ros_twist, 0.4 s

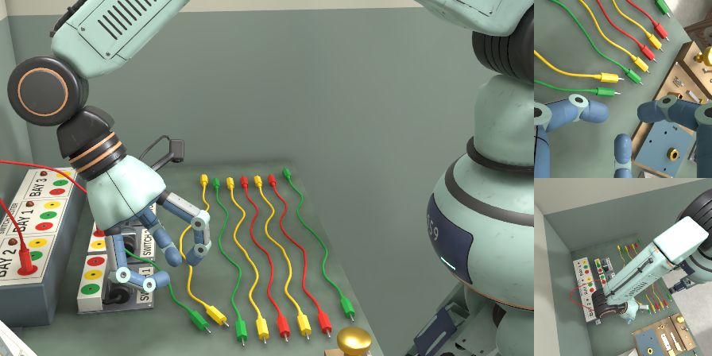R 463 143 85, -50 19 -85, -9 96 27, 32, tips 0 -24 132, 21 12 133, -21 12 132. Base. Camera 455 749 483, -14 -90 -42, -99 15 0

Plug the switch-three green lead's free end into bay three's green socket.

twist: {linear: {x: -0.014, y: 0.002, z: -0.028}, angular: {x: 0.00, y: 0.00, z: 0.09}}
gripper: {position: 0.030}
thumb: {thumb_x: 0.000, thumb_y: 0.005, thumb_z: 0.000}
index: {index_x: -0.003, index_y: -0.003, index_z: -0.002}
middle: {middle_x: 0.000, middle_y: 0.000, middle_z: 0.000}
cmd_vel: {linear: {x: 0.000, y: 0.000}, angular: {z: 0.000}}
